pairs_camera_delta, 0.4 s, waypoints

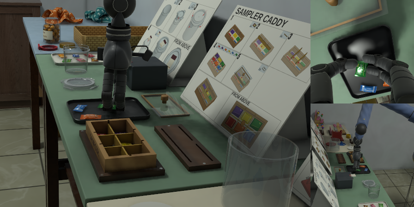R -101 10 1130, -6 94 33, -4 32 -95, 15, tips 0 -23 158, 15 9 159, -15 22 160. Camera 390, 6 -94 -32

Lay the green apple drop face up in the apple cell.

position x=+0 y=+0 z=+0 grip=-15 thumb thumb_x=+0 thumb_y=+4 thumb_z=-1 index index_x=+0 index_y=-1 index_z=+0 middle middle_x=+0 middle_y=-2 middle_z=-1
